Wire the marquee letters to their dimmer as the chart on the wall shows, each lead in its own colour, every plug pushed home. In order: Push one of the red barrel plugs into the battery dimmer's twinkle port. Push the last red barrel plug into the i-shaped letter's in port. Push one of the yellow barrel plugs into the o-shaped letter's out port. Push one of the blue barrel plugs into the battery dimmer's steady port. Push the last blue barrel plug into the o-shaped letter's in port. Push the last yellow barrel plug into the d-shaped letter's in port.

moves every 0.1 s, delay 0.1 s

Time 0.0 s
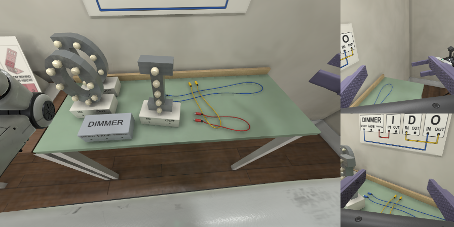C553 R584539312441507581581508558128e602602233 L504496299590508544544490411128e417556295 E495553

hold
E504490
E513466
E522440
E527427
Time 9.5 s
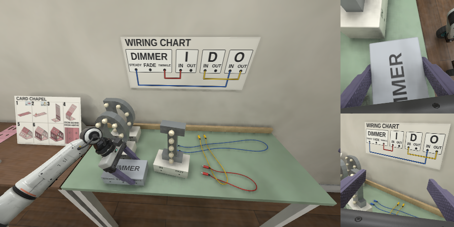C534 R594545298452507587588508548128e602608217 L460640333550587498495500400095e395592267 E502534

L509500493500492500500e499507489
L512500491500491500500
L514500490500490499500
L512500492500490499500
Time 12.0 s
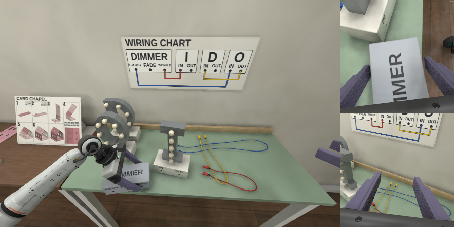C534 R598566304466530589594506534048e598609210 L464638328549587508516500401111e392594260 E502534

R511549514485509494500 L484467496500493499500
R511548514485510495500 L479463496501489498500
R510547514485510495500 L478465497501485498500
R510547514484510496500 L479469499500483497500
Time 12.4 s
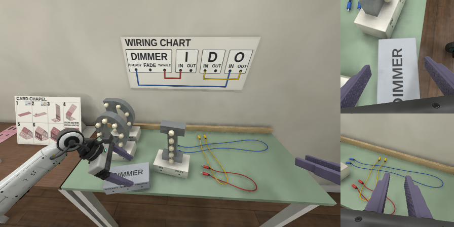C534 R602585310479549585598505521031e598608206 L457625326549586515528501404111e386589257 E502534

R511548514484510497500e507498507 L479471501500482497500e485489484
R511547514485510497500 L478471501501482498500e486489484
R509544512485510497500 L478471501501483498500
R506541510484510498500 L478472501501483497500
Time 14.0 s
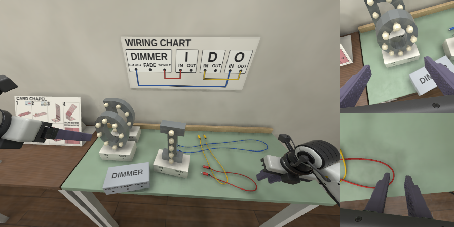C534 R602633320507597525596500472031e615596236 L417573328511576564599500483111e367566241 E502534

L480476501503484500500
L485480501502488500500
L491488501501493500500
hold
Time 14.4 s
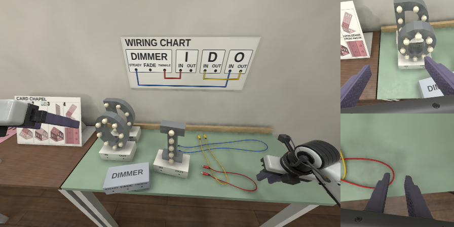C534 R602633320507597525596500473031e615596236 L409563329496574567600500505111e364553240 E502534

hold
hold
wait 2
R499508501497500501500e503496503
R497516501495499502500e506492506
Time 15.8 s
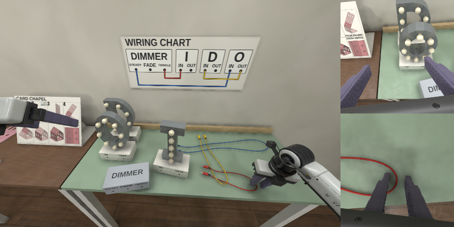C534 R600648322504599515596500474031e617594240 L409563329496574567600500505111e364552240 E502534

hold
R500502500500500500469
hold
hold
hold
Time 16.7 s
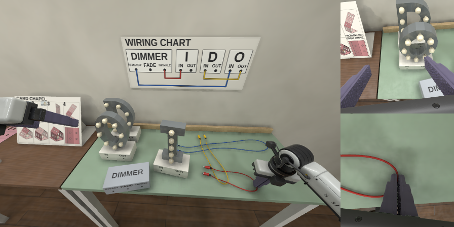C534 R600648322504599515596500474003e617594240 L409563329496574567600500505111e364552240 E502534

R500500500
R499494501501499499500
R498487502502499499500
R495479503504499499500
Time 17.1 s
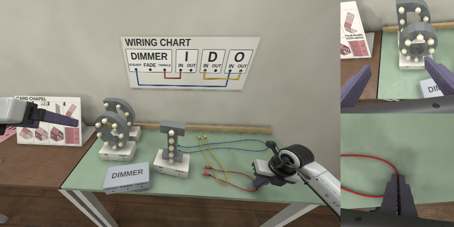C534 R600647322504599516597500474003e617593240 L409563329496574567600500505111e364552240 E502534

R492474503505498499500
R488470504506497499500
R484467506506497499500
R482466507506497499500e505490509
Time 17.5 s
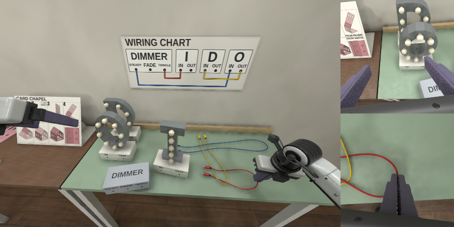C534 R596634323506597525597500478003e619591241 L409563329496574567600500505111e364552240 E502534

R480466507507496499500e506487510
R479466507507496499500e508484512
R477467507507496499500e506486515
R476468507507496499500e504486517
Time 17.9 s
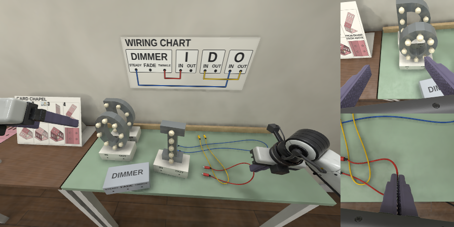C534 R588621326506594534598500482003e621586245 L409563329496574567600500505111e364553240 E502534

R476469507506496500500e501487518
R475470507506496500500e499486520
R475470507506497500500e500482521
R477468506506497500500e501478521
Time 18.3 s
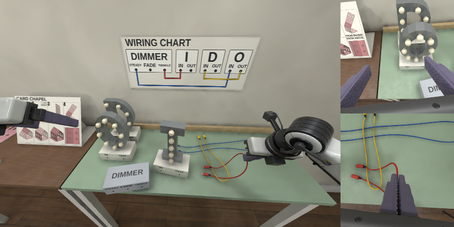C534 R577607329505590543599500488003e622580253 L409563329496574567600500505111e364553240 E502534

R480466505506497500500e503476519
R484464505507497500500e502474517
R488462504506497500500e504472514
R492461503506497500500e505469510
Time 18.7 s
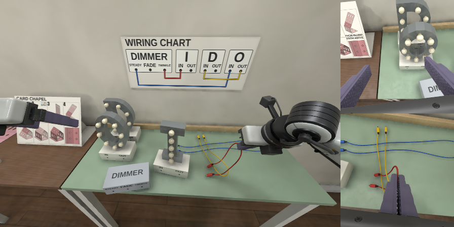C534 R568590332504585553600500493003e623567264 L409563329496574567600500505111e364553240 E502534

R496463502505498500500e506470506
R498468501504498500500e504477504
R500472501504499500500e502482503
R500478501503499500500e504484500
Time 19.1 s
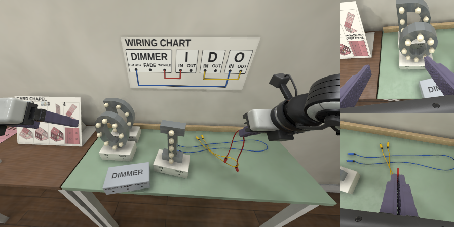C534 R566576333503581559600500496003e624558266 L409563329496574567600500505111e364553240 E502534

R500485501502499500500e502488500
R500492501
hold
hold
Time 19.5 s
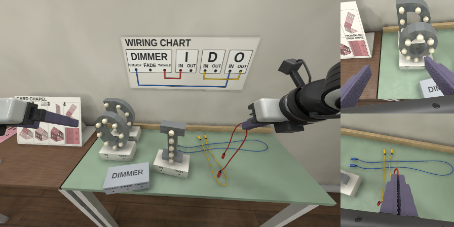C534 R566569333502579561600500497003e625553266 L409563329496574567600500505111e364553240 E502534

hold
hold
hold
hold
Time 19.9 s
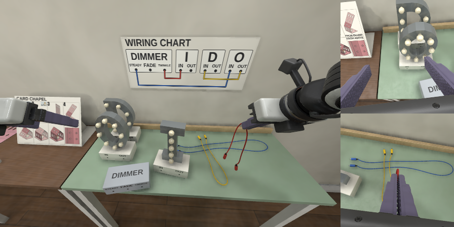C534 R566569333502579561600500497003e625553266 L409563329496574567600500505111e364553240 E502534

hold
hold
hold
hold
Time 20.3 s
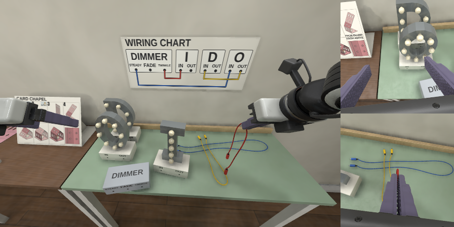C534 R566569333502579561600500497003e625553266 L409563329496574567600500505111e364553240 E502534

hold
hold
hold
hold
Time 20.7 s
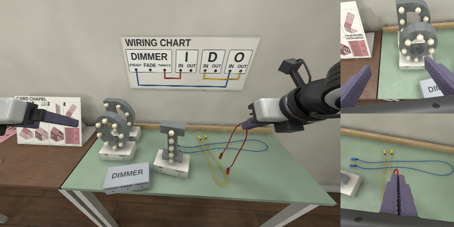C534 R566569333502579561600500497003e625553266 L409563329496574567600500505111e364553240 E502534

hold
hold
hold
hold
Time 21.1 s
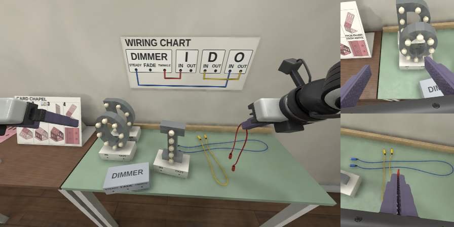C534 R566569333502579561600500497003e625553266 L409563329496574567600500505111e364553240 E502534

hold
hold
hold
hold
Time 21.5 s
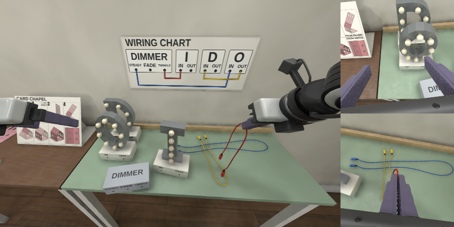C534 R566569333502579561600500497003e625553266 L409563329496574567600500505111e364553240 E502534

hold
hold
hold
hold
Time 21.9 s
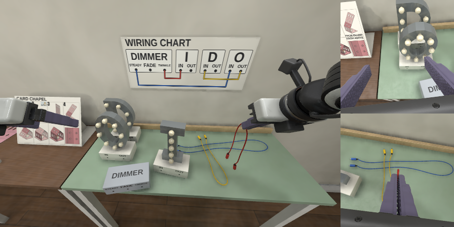C534 R566569333502579561600500497003e625553266 L409563329496574567600500505111e364553240 E502534

hold
hold
hold
hold
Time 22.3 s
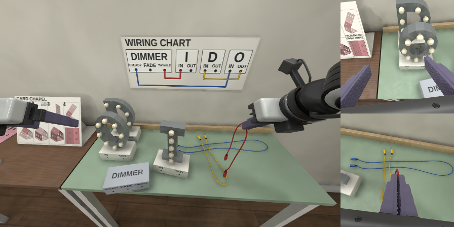C534 R566569333502579561600500497003e625553266 L409563329496574567600500505111e364553240 E502534

hold
hold
hold
hold
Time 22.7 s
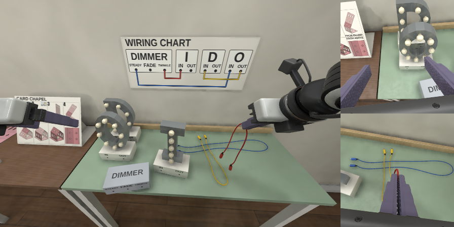C534 R566569333502579561600500497003e625553266 L409563329496574567600500505111e364553240 E502534

hold
hold
hold
hold
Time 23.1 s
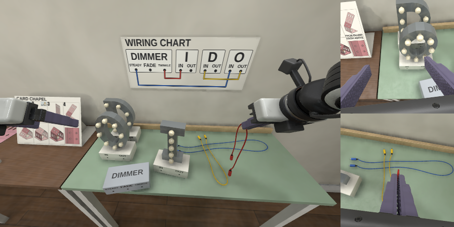C534 R566569333502579561600500497003e625553266 L409563329496574567600500505111e364553240 E502534

hold
hold
hold
hold
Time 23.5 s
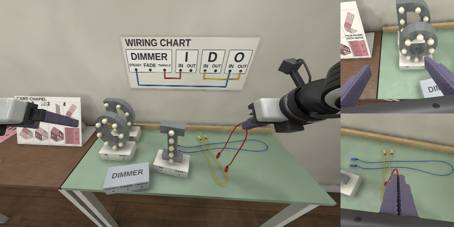C534 R566569333502579561600500497003e625553266 L409563329496574567600500505111e364553240 E502534

hold
hold
hold
hold
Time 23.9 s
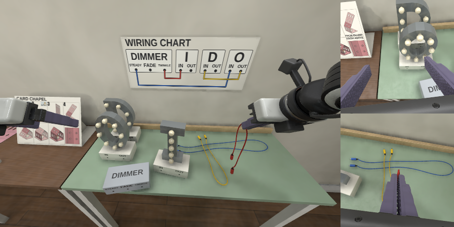C534 R566569333502579561600500497003e625553266 L409563329496574567600500505111e364553240 E502534

hold
hold
hold
hold
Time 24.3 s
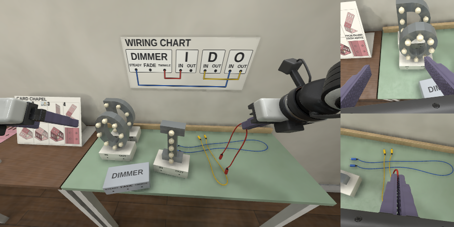C534 R566569333502579561600500497003e625553266 L409563329496574567600500505111e364553240 E502534

hold
hold
hold
hold
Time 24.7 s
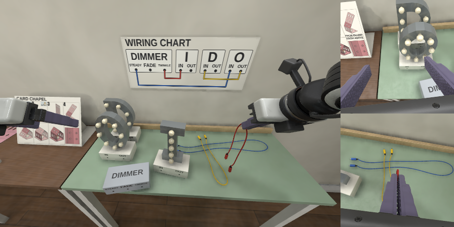C534 R566569333502579561600500497003e625553266 L409563329496574567600500505111e364553240 E502534

hold
hold
hold
hold
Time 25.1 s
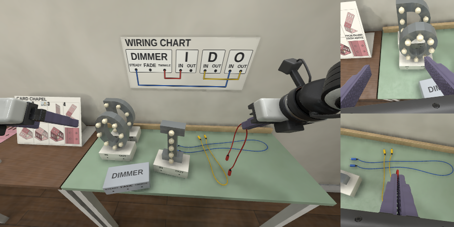C534 R566569333502579561600500497003e625553266 L409563329496574567600500505111e364553240 E502534

hold
hold
hold
hold
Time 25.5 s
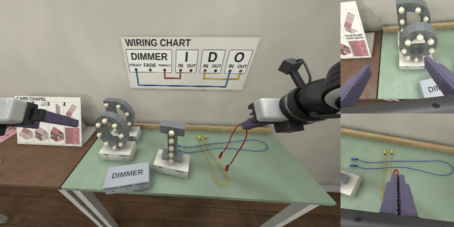C534 R566569333502579561600500497003e625553266 L409563329496574567600500505111e364553240 E502534

hold
hold
hold
hold
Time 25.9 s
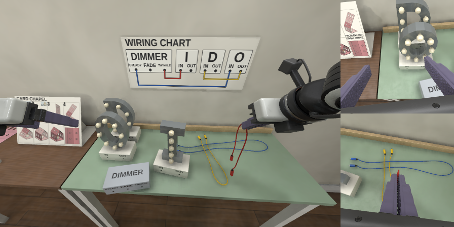C534 R566569333502579561600500497003e625553266 L409563329496574567600500505111e364553240 E502534

hold
hold
hold
hold
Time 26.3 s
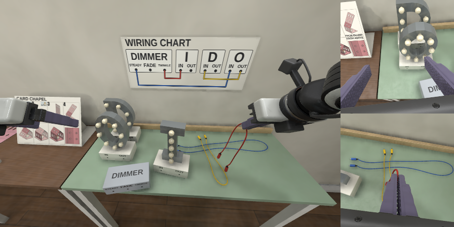C534 R566569333502579561600500497003e625553266 L409563329496574567600500505111e364553240 E502534

hold
hold
hold
hold
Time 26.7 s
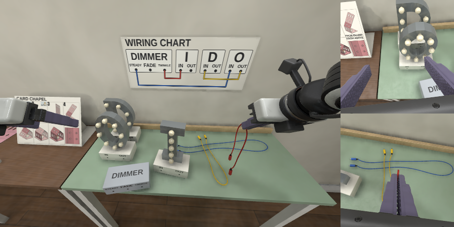C534 R566569333502579561600500497003e625553266 L409563329496574567600500505111e364553240 E502534

hold
hold
hold
hold
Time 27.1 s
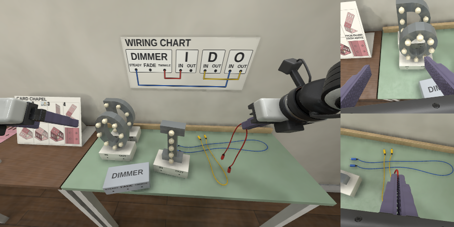C534 R566569333502579561600500497003e625553266 L409563329496574567600500505111e364553240 E502534

hold
hold
hold
hold
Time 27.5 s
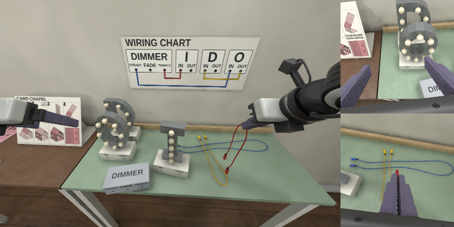C534 R566569333502579561600500497003e625553266 L409563329496574567600500505111e364553240 E502534

hold
hold
hold
hold
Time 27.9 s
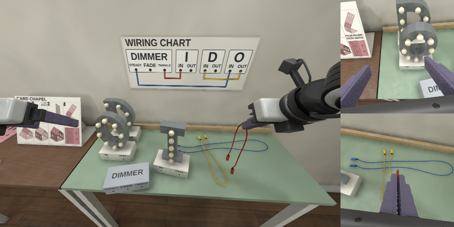C534 R566569333502579561600500497003e625553266 L409563329496574567600500505111e364553240 E502534

hold
hold
hold
hold
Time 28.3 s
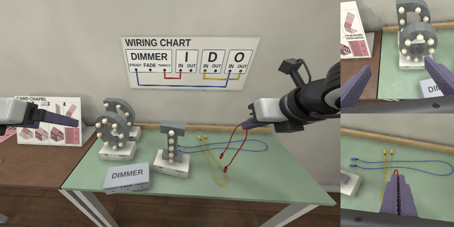C534 R566569333502579561600500497003e625553266 L409563329496574567600500505111e364553240 E502534

hold
hold
hold
hold
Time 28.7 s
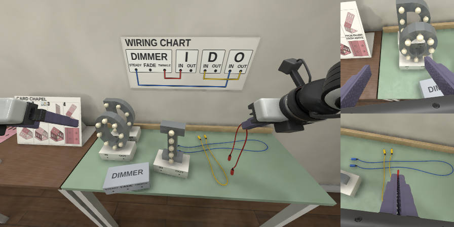C534 R566569333502579561600500497003e625553266 L409563329496574567600500505111e364553240 E502534

hold
hold
hold
hold
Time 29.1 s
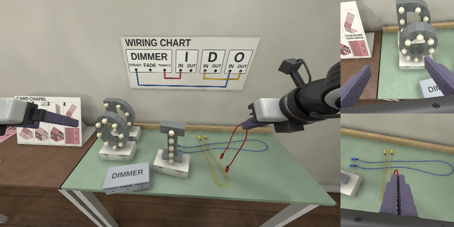C534 R566569333502579561600500497003e625553266 L409563329496574567600500505111e364553240 E502534

hold
hold
hold
hold
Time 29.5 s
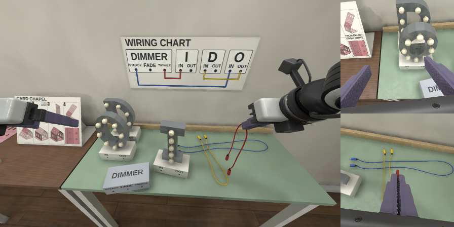C534 R566569333502579561600500497003e625553266 L409563329496574567600500505111e364553240 E502534

hold
hold
hold
hold
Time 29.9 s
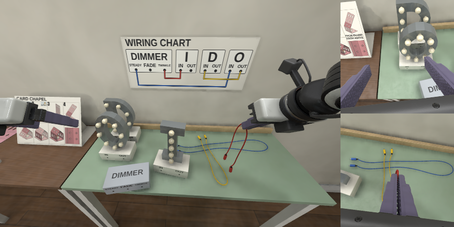C534 R566569333502579561600500497003e625553266 L409563329496574567600500505111e364553240 E502534

hold
R493501502
R485503505e491497513
R478505508e487493518
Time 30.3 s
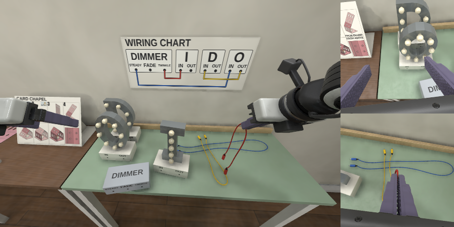C534 R564569334502579561600500497003e623552269 L409563329496574567600500505111e364553240 E502534

R473506509499500500500e485494521
R469507510e482493523
R467508511499500501500e478495524
R466510512499500501500e475500524
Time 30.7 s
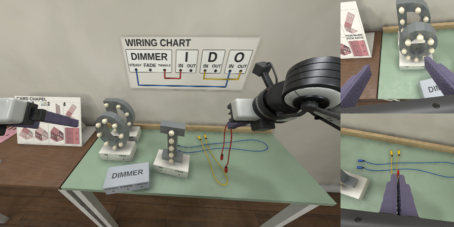C534 R552572338503580560600500496003e614550279 L409563329496574567600500505111e364553240 E502534

R468513511e474503521
R473517508499500500500
R479520505
R486519503499499501500
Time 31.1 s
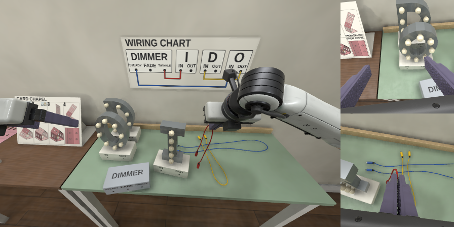C534 R540578342503581559600500496003e606551286 L409564329496574567600500505111e364553240 E502534

R493516502 L500500500
R503512501499500500500
R511510499
R519509499
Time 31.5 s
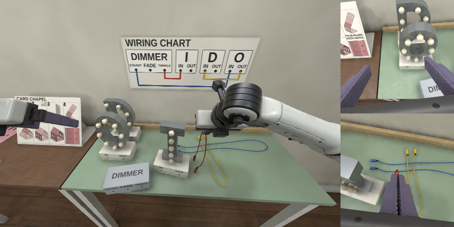C534 R537585343502582557600500496003e604555287 L409564329496574567600500505111e364553240 E502534

R526508499
R532508498499500500500
R538509498498500500500
R541512498498500500500
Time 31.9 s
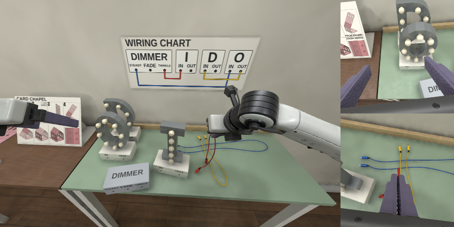C534 R548589342502582557600500496003e614556279 L409564329496574567600500505111e364553240 E502534

R543514498498500500500
R542519498498500500500
R539522498498500500500
R537526498498500500500
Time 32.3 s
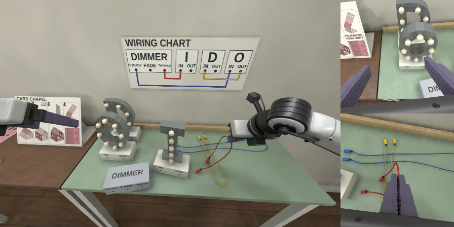C534 R568597341502584554600500497003e628557260 L409564329497574567600500505111e364553240 E502534

R535529498497500500500
R532532499
R530534499498500500500
R528536499497501500500
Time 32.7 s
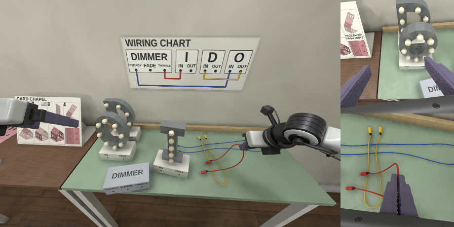C534 R583610341501586551600500497003e633557249 L409564329496574567600500505111e364553240 E502534

R525537499497501500500
R521539499497500500500
R518540499497500500500
R515539499497500499500
